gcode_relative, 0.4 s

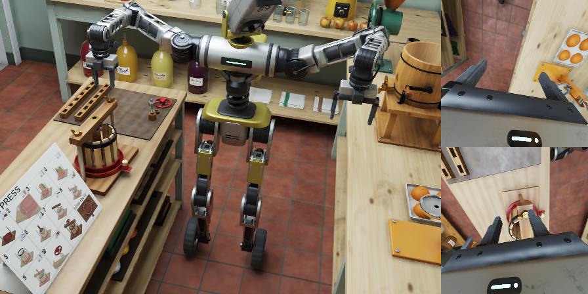R 195 -500 309, 0 0 -100, 2 100 0, 56. L 367 424 427, 0 0 -100, 0 100 0, 110. Base. Camera 1754 229 1273, -79 -13 -60, -20 98 5

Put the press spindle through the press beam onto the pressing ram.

T1 G91 G1 X-14.4 Y-18.2 Z4.3 A0.2 B-0.1 C4.5 S55.6
